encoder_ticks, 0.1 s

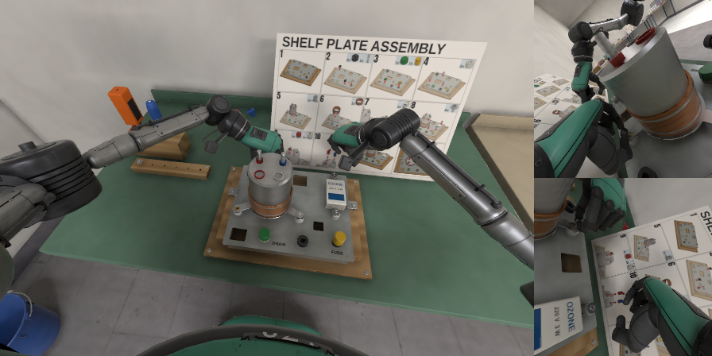R joints 42 35 -46 96 35 -63 -5, 568 -136 96, 20 -23 -95, 74 67 -1, 10, tips 18 29 107, 17 65 108, 6 44 74, -10 40 66, -22 39 59. L joints 63 32 -73 65 119 -63 -82, 516 53 73, -2 -26 -97, 9 96 -26, 3, tips 18 -33 106, 19 -59 107, 6 -44 68, -10 -41 61, -21 -40 55. Torso joints 309. Base. Head 8 48. Camera 104 11 558, 61 9 -78, 14 -99 -1
2525,2441,1530,3141,2449,1328,1994,10,18,29,107,17,65,108,6,44,74,-10,40,66,-22,39,59,2766,2408,1219,2793,3403,1336,1119,3,18,-33,106,19,-59,107,6,-44,68,-10,-41,61,-21,-40,55,309,0,0,2048,2141,2595

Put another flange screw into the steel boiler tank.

2526,2440,1530,3140,2449,1328,1994,11,18,29,107,17,65,108,6,44,74,-10,40,66,-21,40,59,2763,2406,1220,2788,3403,1335,1113,0,18,-35,104,19,-55,106,6,-44,68,-10,-41,60,-21,-40,55,308,0,0,2048,2141,2595
